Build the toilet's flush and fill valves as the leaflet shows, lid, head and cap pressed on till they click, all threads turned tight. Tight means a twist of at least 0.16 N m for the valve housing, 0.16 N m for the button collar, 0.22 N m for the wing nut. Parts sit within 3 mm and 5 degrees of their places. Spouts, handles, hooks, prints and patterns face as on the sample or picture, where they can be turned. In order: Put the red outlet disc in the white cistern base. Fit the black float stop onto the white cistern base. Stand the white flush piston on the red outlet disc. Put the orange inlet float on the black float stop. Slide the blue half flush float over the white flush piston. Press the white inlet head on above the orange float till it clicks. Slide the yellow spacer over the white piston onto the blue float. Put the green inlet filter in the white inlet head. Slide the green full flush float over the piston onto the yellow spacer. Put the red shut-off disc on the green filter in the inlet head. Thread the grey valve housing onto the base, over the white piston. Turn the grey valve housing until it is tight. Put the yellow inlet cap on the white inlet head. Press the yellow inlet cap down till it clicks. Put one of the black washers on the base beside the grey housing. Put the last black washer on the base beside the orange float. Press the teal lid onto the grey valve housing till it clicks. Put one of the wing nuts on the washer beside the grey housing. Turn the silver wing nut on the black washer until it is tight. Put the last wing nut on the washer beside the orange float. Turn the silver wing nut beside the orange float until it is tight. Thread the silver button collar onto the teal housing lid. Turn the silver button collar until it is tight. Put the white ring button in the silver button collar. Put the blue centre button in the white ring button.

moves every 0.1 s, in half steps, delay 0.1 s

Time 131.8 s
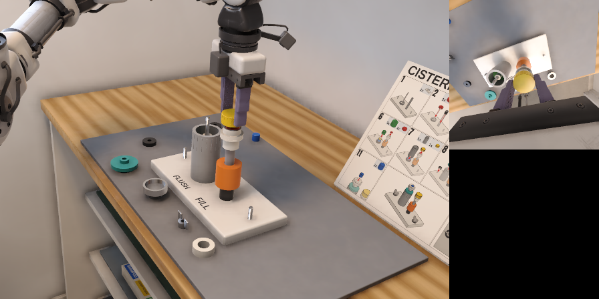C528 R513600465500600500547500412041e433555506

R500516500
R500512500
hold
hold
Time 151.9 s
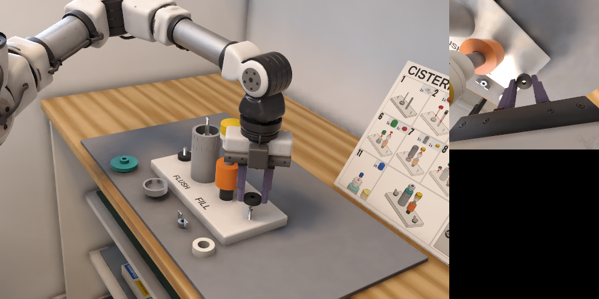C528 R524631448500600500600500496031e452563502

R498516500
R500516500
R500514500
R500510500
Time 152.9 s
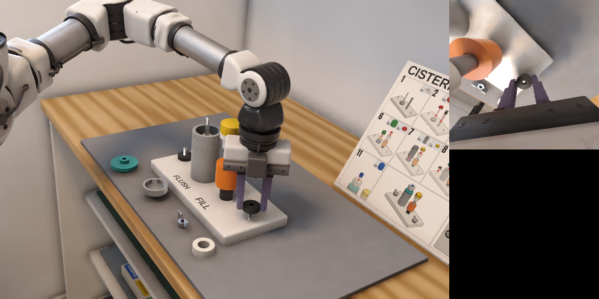C528 R524635448500600500600500496031e452565503

R500512498
R500520498
R500522498500500500513
R500520500
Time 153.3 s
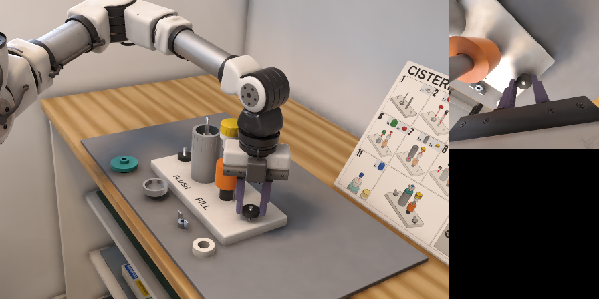C528 R523638448500600500600500496031e453566503

R500512502
R500506500
R500502500
hold
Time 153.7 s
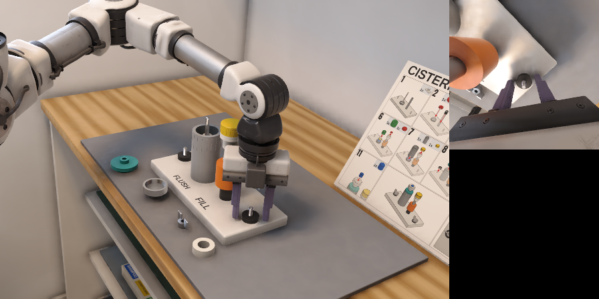C528 R523640448500600500600500496044e453567503

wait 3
R500488500
R500472500
R500446500
R500424500
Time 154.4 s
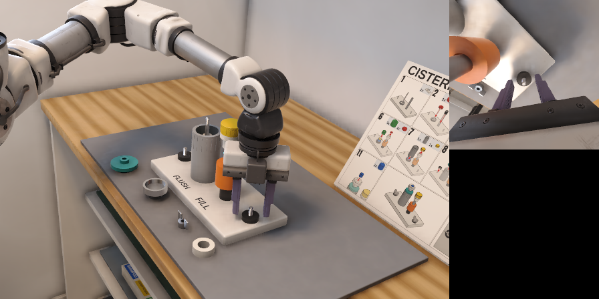C528 R523634448500600500600500496044e453564503

R500404500
R498394502
R491390507
R482392513
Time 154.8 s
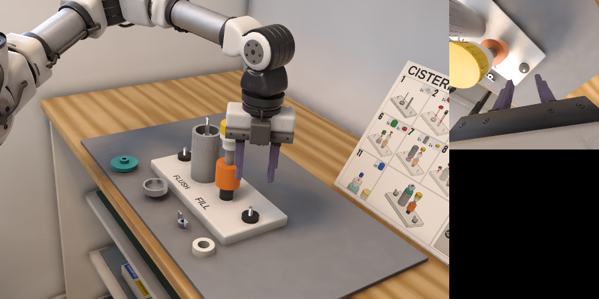C528 R523614449500600500600500496044e449555501

R465402526
R449418538
R431446551
R418472559
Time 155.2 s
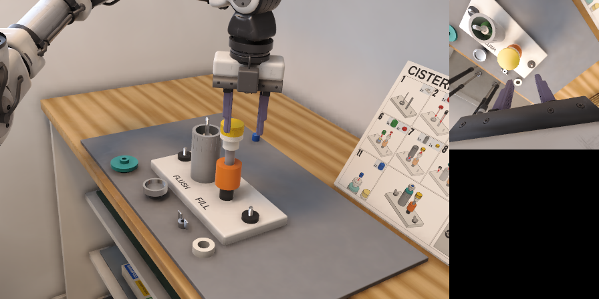C528 R513597456501600500600499496044e437548503

R410498562
R411516564
R412532562500500502500
R416542561
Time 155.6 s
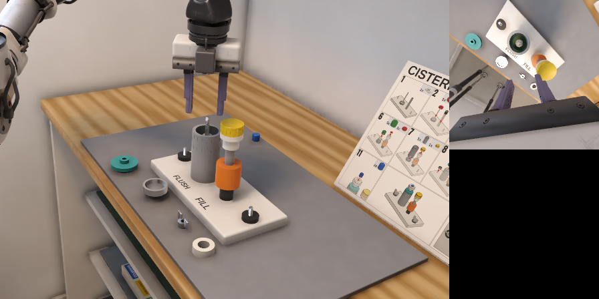C528 R495599468501600500600499496044e415554508

R418550559
R420554559
R422560557
R423564554
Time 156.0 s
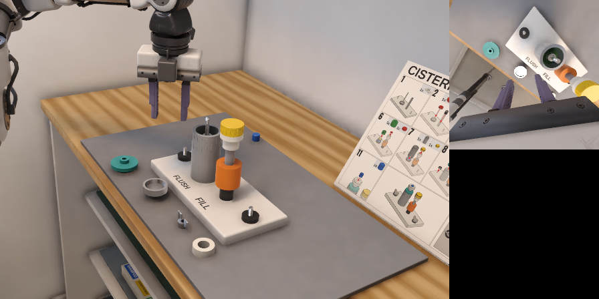C528 R479610480500600500600500496044e394564508

R427568552
R431570549e409544474
R436572546e419542470
R444572541e429542470
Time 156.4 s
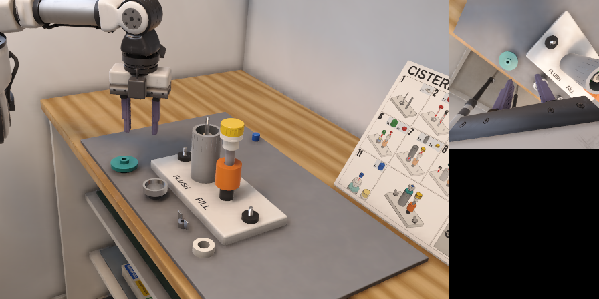C528 R465624490500600500600500496044e376574504

R456562531e452542477
R471550521e465528483
R483534511e482520491
R493522505e491508495
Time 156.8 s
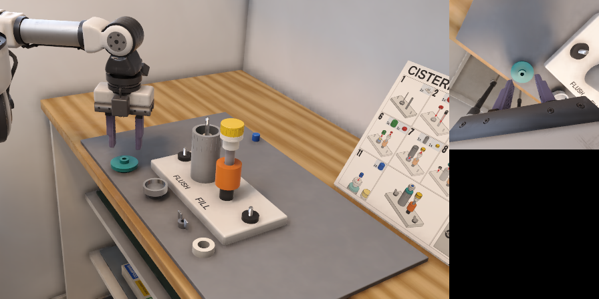C528 R458635495500600500600500496044e368581500

R498510502e502506500
hold
hold
hold
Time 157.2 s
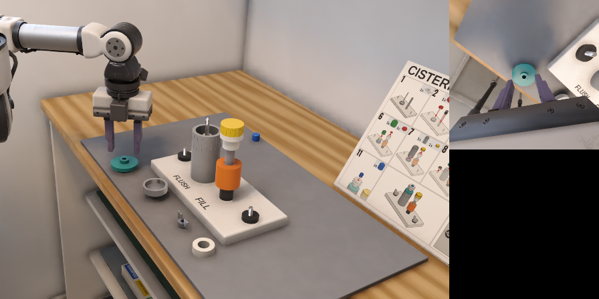C528 R458636495500600500600500496044e368582500

hold
R500506500
R500516500
R500524500
R502528500
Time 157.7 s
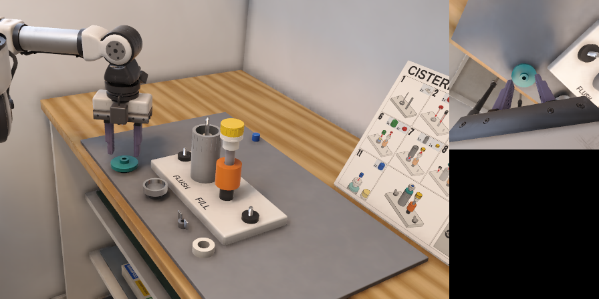C528 R458639495500600500600500496044e368583500

R502524500
R500516500
hold
hold
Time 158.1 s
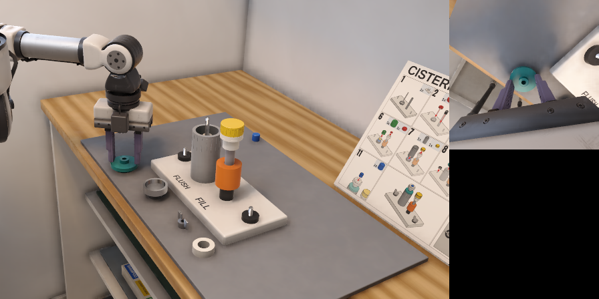C528 R458642495500600500600500496044e368585500

hold
R500500500500500500464
hold
hold
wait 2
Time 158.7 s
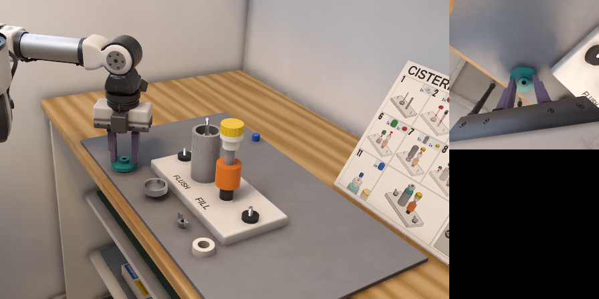C528 R458642495500600500600500496020e368585500

hold
R500494500
R502484500
R508468499
